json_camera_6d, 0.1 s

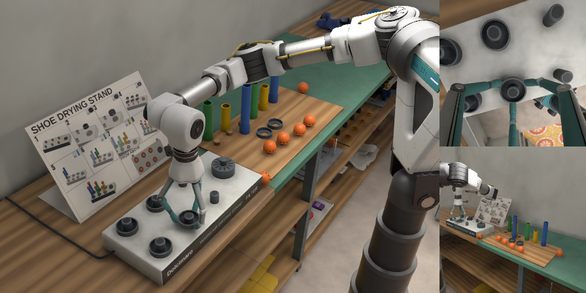R -81 185 1177, -1 81 59, 99 -6 10, 52, tips 0 -32 199, 28 16 199, -28 17 199. Base. Camera 1742, 1 -81 -58
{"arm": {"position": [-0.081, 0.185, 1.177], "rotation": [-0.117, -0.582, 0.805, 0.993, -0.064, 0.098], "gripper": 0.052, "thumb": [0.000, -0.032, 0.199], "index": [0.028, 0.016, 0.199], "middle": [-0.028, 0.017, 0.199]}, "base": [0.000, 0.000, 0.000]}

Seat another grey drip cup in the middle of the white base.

{"arm": {"position": [-0.081, 0.192, 1.182], "rotation": [-0.118, -0.582, 0.805, 0.993, -0.063, 0.099], "gripper": 0.037, "thumb": [0.000, -0.023, 0.198], "index": [0.013, 0.009, 0.195], "middle": [-0.014, 0.008, 0.196]}, "base": [0.000, 0.000, 0.000]}
